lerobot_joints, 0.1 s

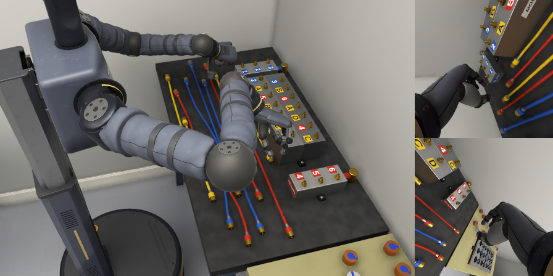R joints 113 60 -115 128 53 -96 66, 471 -335 1092, -10 -51 -86, 99 -16 -2, 9, tips 15 29 124, 15 64 125, 6 44 75, -10 40 66, -21 39 60. L joints 43 30 -50 106 4 -96 19, 586 222 978, 12 58 -81, -98 21 0, 10, tips 15 -29 125, 15 -64 126, 6 -44 75, -10 -40 66, -22 -39 60. Torso joints 760. Base. Camera 8 -914 1888, 28 63 -72, 91 -41 0
{"right_j1.pos": 113.3, "right_j2.pos": 60.0, "right_j3.pos": -115.0, "right_j4.pos": 128.5, "right_j5.pos": 53.1, "right_j6.pos": -96.2, "right_j7.pos": 65.5, "right_grip.pos": 9, "right_thumb_x.pos": 15.0, "right_thumb_y.pos": 29.5, "right_thumb_z.pos": 124.4, "right_index_x.pos": 15.1, "right_index_y.pos": 63.5, "right_index_z.pos": 125.3, "right_middle_x.pos": 6.2, "right_middle_y.pos": 43.6, "right_middle_z.pos": 74.5, "right_ring_x.pos": -9.7, "right_ring_y.pos": 40.1, "right_ring_z.pos": 65.8, "right_little_x.pos": -21.5, "right_little_y.pos": 38.8, "right_little_z.pos": 59.5, "left_j1.pos": 43.2, "left_j2.pos": 30.5, "left_j3.pos": -50.4, "left_j4.pos": 106.2, "left_j5.pos": 4.3, "left_j6.pos": -95.6, "left_j7.pos": 19.4, "left_grip.pos": 10, "left_thumb_x.pos": 14.7, "left_thumb_y.pos": -29.2, "left_thumb_z.pos": 124.6, "left_index_x.pos": 15.1, "left_index_y.pos": -64.2, "left_index_z.pos": 125.7, "left_middle_x.pos": 6.0, "left_middle_y.pos": -43.6, "left_middle_z.pos": 74.6, "left_ring_x.pos": -9.9, "left_ring_y.pos": -40.3, "left_ring_z.pos": 65.8, "left_little_x.pos": -21.6, "left_little_y.pos": -38.8, "left_little_z.pos": 59.6, "t1.pos": 759.7, "forward.pos": 0.0, "left.pos": 0.0, "turn_left.pos": 0.0}

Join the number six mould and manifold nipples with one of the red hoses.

{"right_j1.pos": 107.9, "right_j2.pos": 61.7, "right_j3.pos": -118.8, "right_j4.pos": 126.9, "right_j5.pos": 44.7, "right_j6.pos": -94.0, "right_j7.pos": 66.3, "right_grip.pos": 9, "right_thumb_x.pos": 14.7, "right_thumb_y.pos": 29.0, "right_thumb_z.pos": 124.6, "right_index_x.pos": 14.8, "right_index_y.pos": 64.0, "right_index_z.pos": 125.4, "right_middle_x.pos": 6.1, "right_middle_y.pos": 43.5, "right_middle_z.pos": 75.1, "right_ring_x.pos": -9.7, "right_ring_y.pos": 40.2, "right_ring_z.pos": 66.5, "right_little_x.pos": -21.2, "right_little_y.pos": 38.8, "right_little_z.pos": 60.1, "left_j1.pos": 42.9, "left_j2.pos": 29.1, "left_j3.pos": -51.8, "left_j4.pos": 103.4, "left_j5.pos": 2.3, "left_j6.pos": -94.4, "left_j7.pos": 19.9, "left_grip.pos": 10, "left_thumb_x.pos": 14.7, "left_thumb_y.pos": -29.0, "left_thumb_z.pos": 124.6, "left_index_x.pos": 14.8, "left_index_y.pos": -64.6, "left_index_z.pos": 125.7, "left_middle_x.pos": 5.7, "left_middle_y.pos": -43.5, "left_middle_z.pos": 74.9, "left_ring_x.pos": -9.9, "left_ring_y.pos": -40.4, "left_ring_z.pos": 65.8, "left_little_x.pos": -21.3, "left_little_y.pos": -38.8, "left_little_z.pos": 60.2, "t1.pos": 759.7, "forward.pos": 0.0, "left.pos": 0.0, "turn_left.pos": 0.0}
